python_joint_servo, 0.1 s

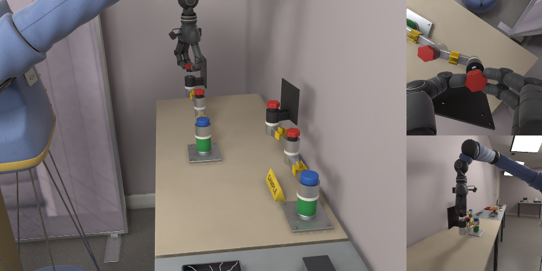R joints 121 -1 -109 93 -68 31 74, 686 217 226, -1 1 -100, -35 94 1, 27, tips 0 -24 157, 15 25 159, -15 25 159. Torso joints 652. Base. Camera 446 -1354 712, 16 88 -44, 98 -19 -3
arm.servo_j([2.119, -0.014, -1.905, 1.625, -1.190, 0.537, 1.288])
arm.gripper.move(0.027)
arm.move_thumb(0.000, -0.024, 0.157)
arm.move_index(0.015, 0.025, 0.159)
arm.move_middle(-0.015, 0.025, 0.159)
torso.move(0.652)
base.move(0.000, 0.000, 0.000)

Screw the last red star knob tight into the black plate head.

arm.servo_j([2.114, -0.014, -1.906, 1.627, -1.188, 0.530, 1.291])
arm.gripper.move(0.012)
arm.move_thumb(0.000, -0.008, 0.149)
arm.move_index(0.015, 0.010, 0.152)
arm.move_middle(-0.015, 0.010, 0.153)
